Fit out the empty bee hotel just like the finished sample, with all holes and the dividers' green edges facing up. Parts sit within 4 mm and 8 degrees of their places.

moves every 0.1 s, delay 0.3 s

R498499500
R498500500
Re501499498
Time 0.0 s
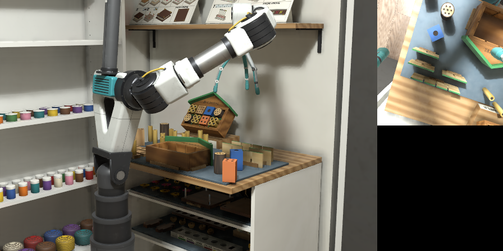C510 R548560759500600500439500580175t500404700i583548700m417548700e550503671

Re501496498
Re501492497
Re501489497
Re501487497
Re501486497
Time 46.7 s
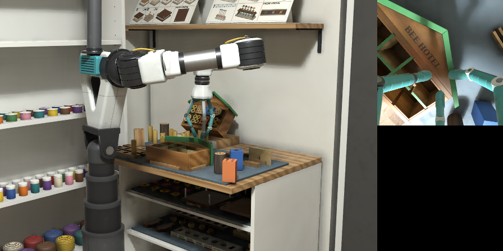C510 R514606766498600498596502472032t500478700i520511700m481511700e547522684

R544499500500474499500
R544499499500474499500
R544499499501473499500e500503491
R544499500501473499500e499501493
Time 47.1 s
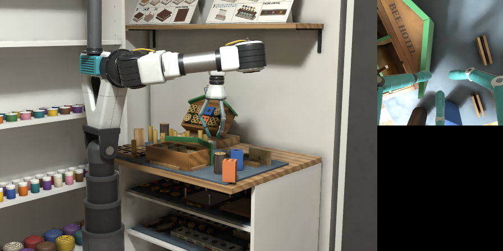C510 R528606766498600499600502501032t500478700i520511700m481511700e547524680

R544499500501473499500
R544499500501473499500
R544501500501473499500
R543503499500474499500
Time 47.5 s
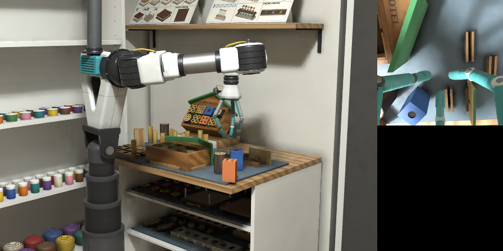C510 R543606766499600499595502530032t500478700i520511700m481511700e546524678

R538510499500475499500
R531517500500476499500
R520519500501481499500
R510517500501486499500
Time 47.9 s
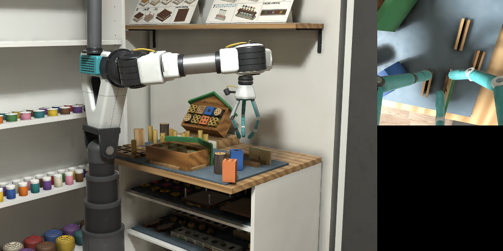C510 R557607766499600499583501556032t500478700i520511700m481511700e547526679

R503510500500492499500
hold
hold
hold
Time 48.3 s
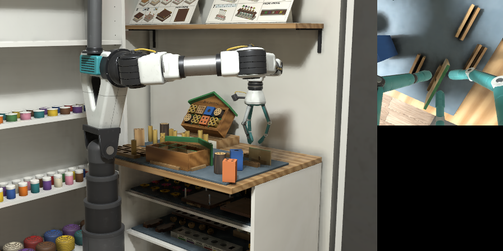C510 R564612766500600500570500572032t500478700i520511700m481511700e547529679

hold
hold
hold
hold
hold
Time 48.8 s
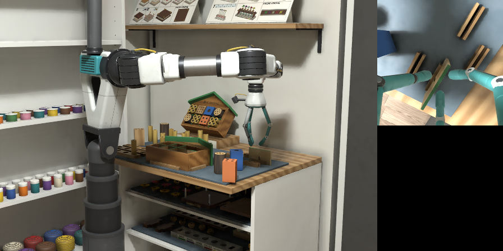C510 R564613766500600499568500573032t500478700i520511700m481511700e547529679

hold
R500504502501500500500
R500511504
R501516504
R500517503t500503500i497498500m503498500
R499513501t500505500i495497500m505497500
R498508500t500505500i495497500m505497500
Rt500505500i495497500m505497500
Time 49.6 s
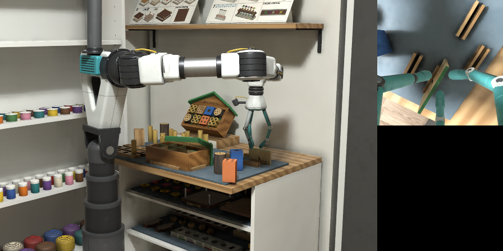C510 R565617767500600500568500573031t500478700i519511700m481511700e547531680

Rt500505500i495497500m505497500
Rt500505500i495497500m505497500
Rt500505500i495497500m505497500
Rt500505500i495497500m505497500
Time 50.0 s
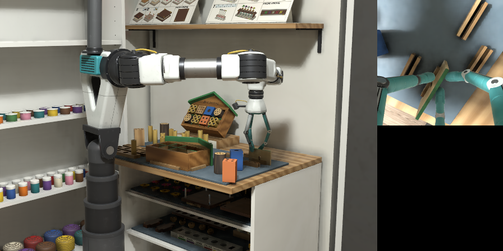C510 R565620767500600500568500573016t500485700i512507700m488507700e547532680

Rt500501500i499500500m505497500
Rt500500499m506496499
Rt500507497i492495496m507495496
Rt500517494i480488491m518489491
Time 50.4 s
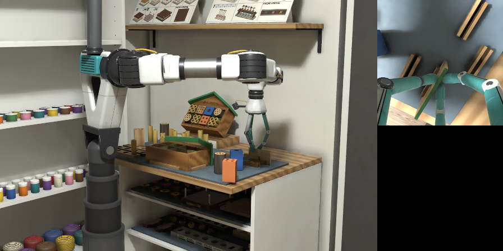C510 R565620767500600500568500573007t500489700i508505700m493505701e547532680

Rt500526490i471483485m527483484
Rt500526489i472482484m529482483
Ri472482484
hold
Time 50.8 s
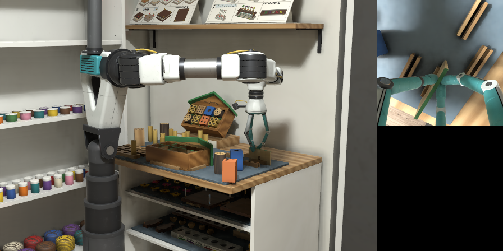C510 R565620767500600500568500573001t500490699i504504699m496504699e547532680

hold
R499492500
R499484500500501500500
R498471500500505500500e499487498
R496463500500511500500
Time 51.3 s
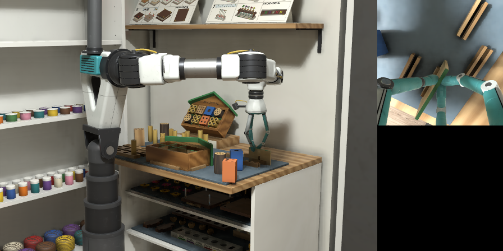C510 R565620767500600500568500573001t500491699i504504698m497504699e547532680

R492457500499517500500
R487457499499522500500
R479460498498525500500
R472464497498526500500
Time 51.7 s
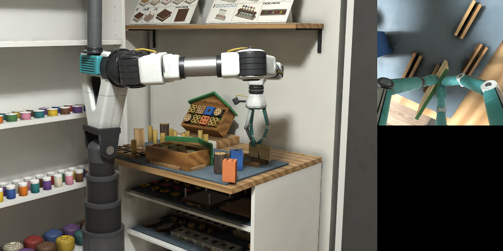C510 R564612767500600500573500568001t500491699i504504698m497504699e547527680

R466471496498527500500
R461477495499527500500
R458484494499527500500e497491491
R455490494499526501500e497491492
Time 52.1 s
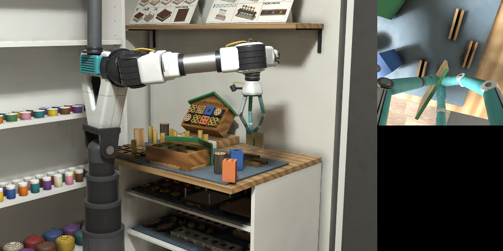C510 R558600766500600499588501547001t500491699i504504698m497504699e546523679

R454494494499526501500e498495493
R454497494498526501500e499498496
R454498494498527500500e499496497
R454499494498527500500
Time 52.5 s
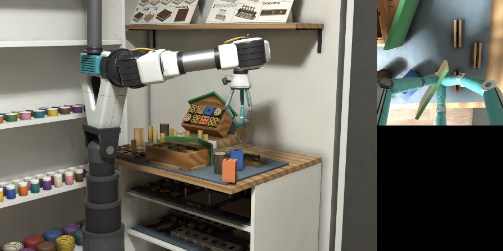C510 R546595764500600498598501519001t500491699i504504698m497504699e545520677

R454498494499527500500
R453499494499527501500
R454499494499526501500
R454499494499526501500
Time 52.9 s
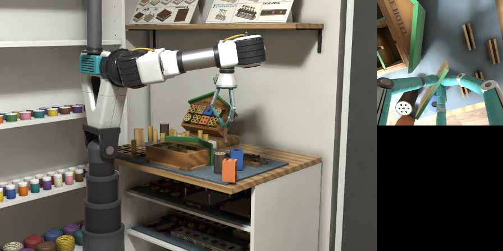C510 R532595762499600497600501491001t500491699i504504698m497504699e545518677

R454500494499526500500
R455503494499527500500
R457507494499526500500e500495508
R462511495499524501500
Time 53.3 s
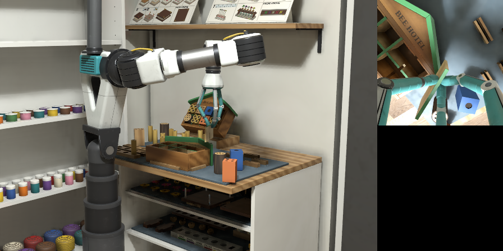C510 R517595760497600496593501463001t500491699i504504698m497504699e545517678

R472513496499519501500
R482514498499513501500
R491510499
hold
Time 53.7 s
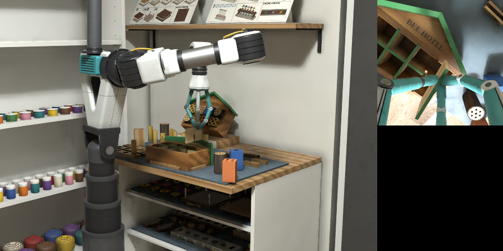C510 R505597758497600496579500439001t500491699i504504698m497504699e546516682

hold
hold
hold
R499500500500501500500
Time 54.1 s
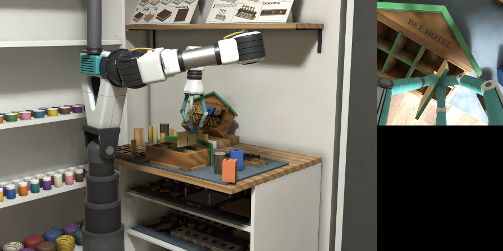C510 R502600757496600496574500432001t500491699i504504698m497504699e546517683

R499501501
R500504501499502501500
R500505502
R500506502
R499506501
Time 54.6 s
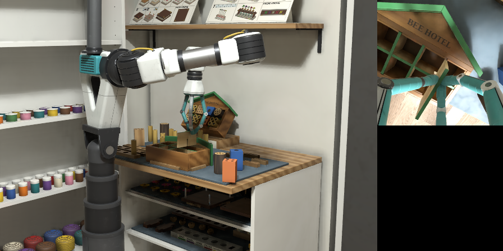C510 R502601757495600496573501432001t500491698i504504698m497504699e546517683

R499505501
hold
R498502500501500498500
R497502499503500497500
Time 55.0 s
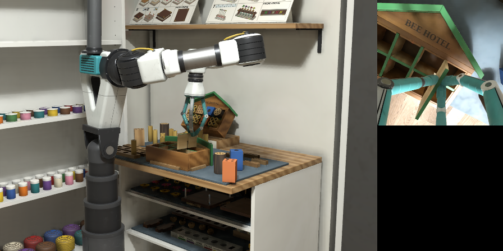C510 R502603757494600495572501431001t500491699i504504698m497504699e546518684

R496502498504500496500
R496502498504500497500
hold
hold
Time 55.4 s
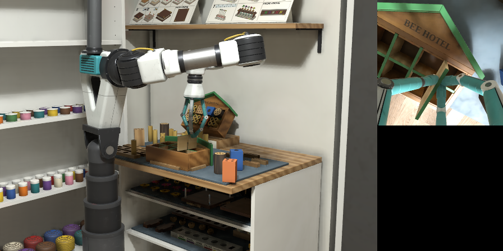C510 R502604757497600497572500431001t500491698i504504698m497504699e546518683

hold
R498499500
hold
hold
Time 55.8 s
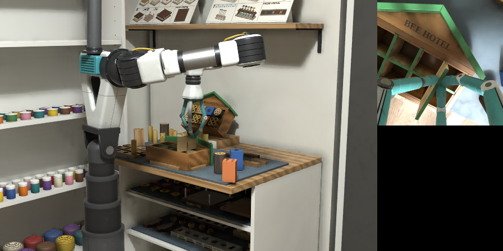C510 R502605757498600499573501431001t500491698i504504698m497504699e546519682

R498500500
R498502500500500499500
R498505500
R498506500
R499507500
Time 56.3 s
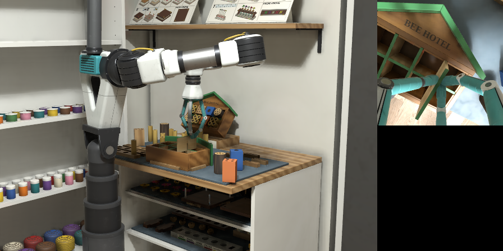C510 R501605757498600499572501431001t500491698i504504698m497504699e546519682

R499507500
R498507500
R498507500
R498507500
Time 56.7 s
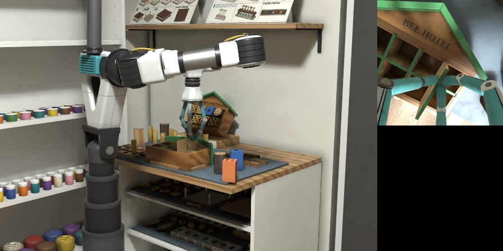C510 R501607757499600499573500431001t500491698i504504698m497504699e547520683

R498507500501500499500
R499507500
R499506500
R499504500
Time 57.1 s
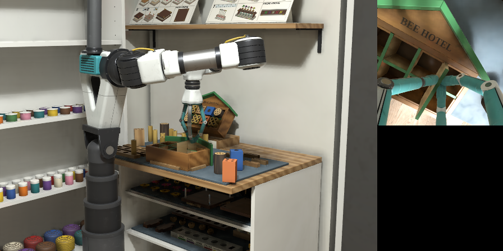C510 R501610757499600500573500431001t500491698i504504698m497504699e547521683

hold
hold
hold
R498505500
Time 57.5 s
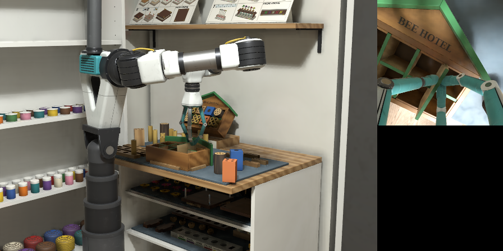C510 R502612757500600500573501431001t500491698i504504698m497504699e547522683

R498511500
R498515500
R499515500t500518493i479486489m521486489e501505499
R499511500t500506498i493495497m507495497
R499506500t500499500i501500500m499500500
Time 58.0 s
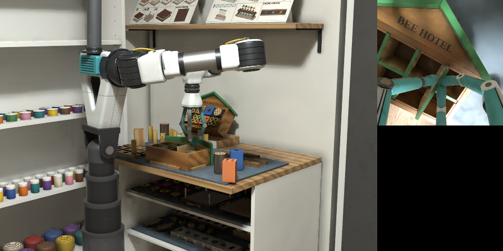C510 R501614757499600500573501431001t500491698i504504698m497504699e547523683

Rt500499500i501501500m499501500
Rt500499500i501501500m499501500
Rt500499500i502501500m498501500
Rt500495500i506502500m494503500
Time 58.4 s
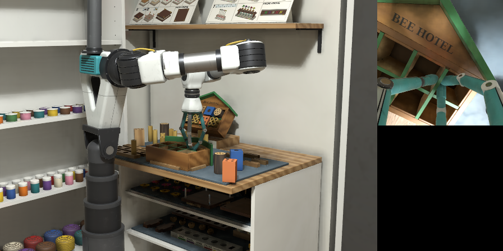C510 R501618757499600500573501431004t500489699i505505699m495505699e547524684

Rt500493500i507502500m492503500
Rt500495500m494502500
Rt500500501
Rt500502500m498500500
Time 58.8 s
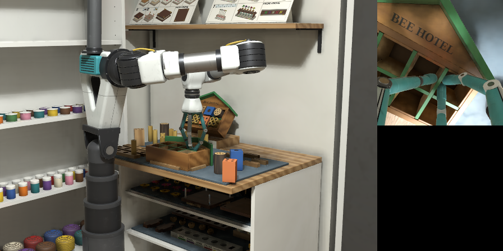C510 R502618757500600500573501431013t500485699i510507699m491508700e547524684

Ri502500501m497499500
R499498500
R500496499
R500490499m496500501
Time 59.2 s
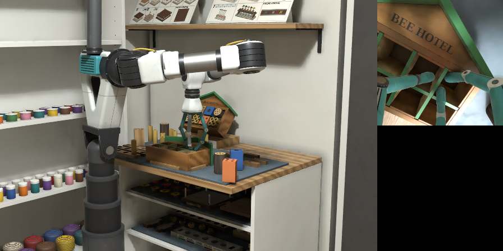C510 R502618757500600500573501431018t500484699i513508699m488508699e547524684

R499483499
R495471502500502501500i503501500
R489462506499503502500t500497500i503502500m498502500
R474467517499508504500t500494501i505503500m496503500
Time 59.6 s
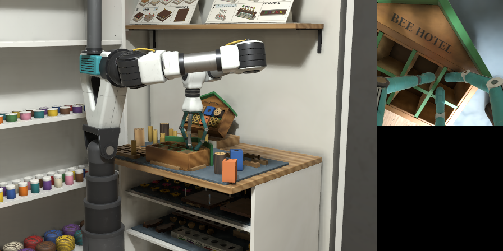C510 R502615756500600500573501431020t500484699i514508700m485508700e547523683

R459478528499512505500t500494500m497503500e502487541
R447491536499516507500e501492557
R442496540499517508500
R440499541499518508500
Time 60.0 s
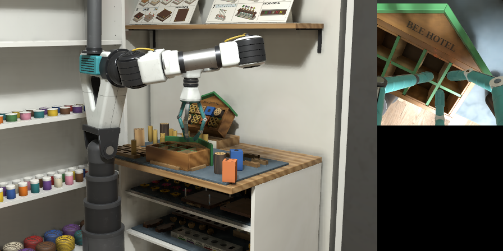C510 R496606760496600500568503426030t500479700i519511700m481510700e547519688

R439499540499518508500
R439500540499518508500e490502561
R439500540500518509500
R439500540500518509500
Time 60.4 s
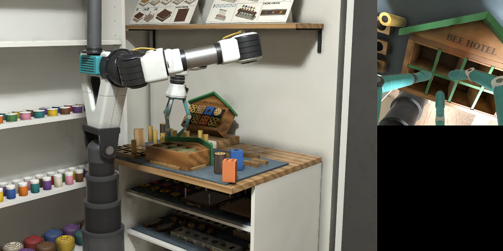C510 R477605773488599500552506415032t500477699i519511700m481511700e546517710

R439500540500518509500
R439500540500518509500
R439500540500518508500
R439500539499518508500e475505549
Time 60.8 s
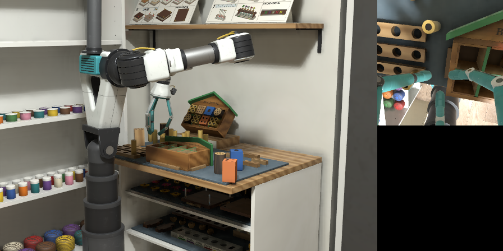C510 R458605785480598502534509406032t500477699i519511700m481511700e540518730

R439500539499518508500e472504548
R439500539500518509500e471506545
R439500540500518509500e469505543
R439500539500518509500e468507541
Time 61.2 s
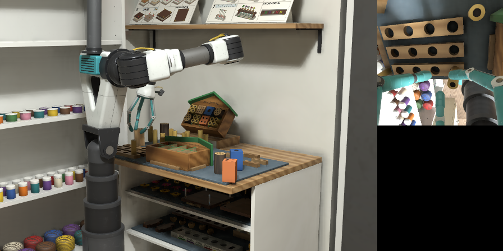C510 R439605798472596505514510401032t500477699i519511700m481511700e532520747

R440501539500517508500
R442506537500517508500
R448510534500516507500
R460513525500513506500
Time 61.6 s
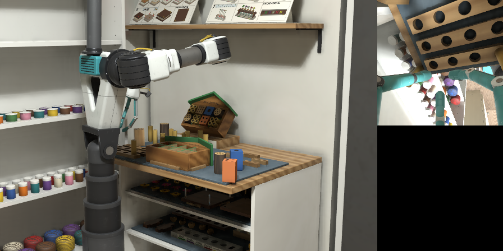C510 R419605811465593511494509401032t500477699i519511700m481511700e521522761

R474514515500509504500
R487511507
hold
R498502501501501501500
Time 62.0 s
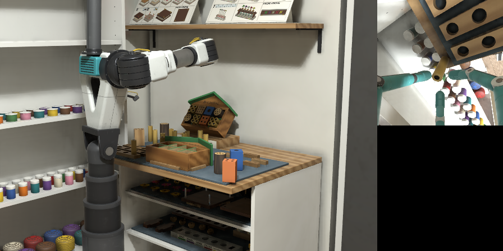C510 R405609820461591515479507403032t500477699i519511700m481511700e511525770

hold
hold
hold
hold
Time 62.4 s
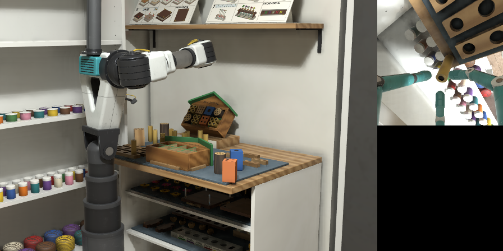C510 R404611821460590517476508403032t500477699i519511700m481511700e511526771

hold
R499500499
R500501499
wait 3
R494501500
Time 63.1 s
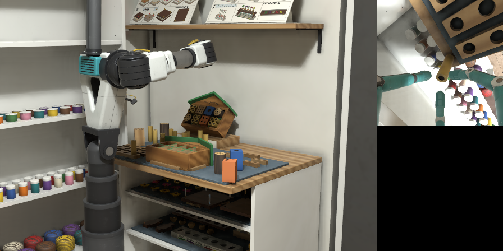C510 R404611821460590517476508403032t500477699i519511700m481511700e511526771

R490505501
R487513501
R487519501
R490521501
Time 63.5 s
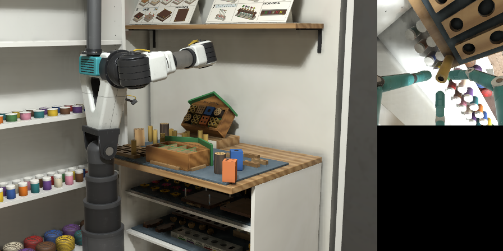C510 R403611821460590517476508403032t500477699i519511700m481511700e510526771

R494518501t500502501i497498500m503498500
R497512500500500500500t500504501i495497500m505497500
R498507500t500505500i495497500m505497500
Rt500506500i495497500m505497500
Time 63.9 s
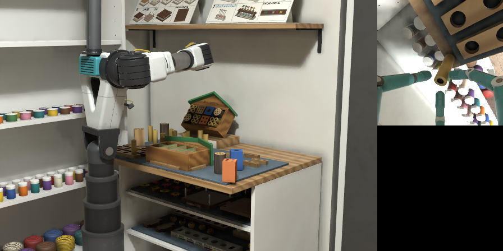C510 R400617821460590517476507403031t500478699i519511700m481511700e508529774

Rt500506500i495497500m505497500
Rt500503499i497498499m504498499
Rt500506497i492495496m509495496
Rt500510495i487492494m514492493
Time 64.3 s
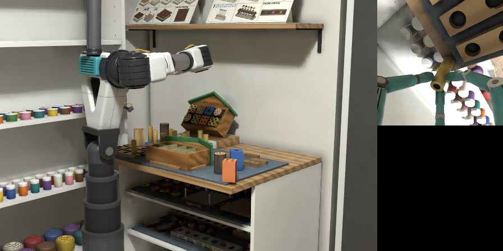C510 R400619821460590517476507403021t500483700i514508700m485508701e507530774

Rt500512496i486491494m514491494
R499498500t500508498i491494497m509494497
R499493500
R499484500
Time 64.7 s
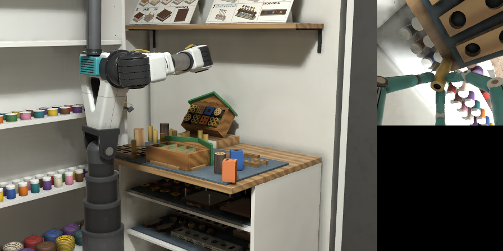C510 R400619821460590517476507403018t500483699i513508699m488508699e507530774

R499469500
R499453500
R499440500
R499432499
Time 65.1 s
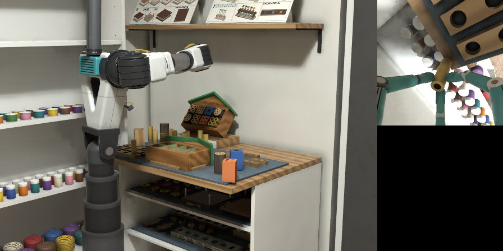C510 R400615821460590517476507403019t500483699i513508699m487508699e508528774

R499427499
R499426499m508493497
R499425500
R501429498
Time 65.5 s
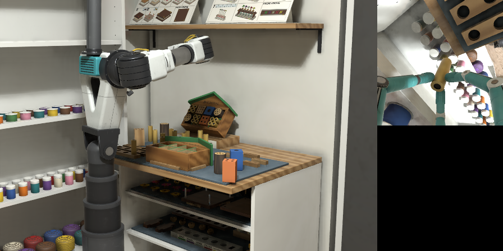C510 R400596821460590517476508403019t500483699i513508699m487508699e509518771

R516444490
R534463479
R551481470
R560491465
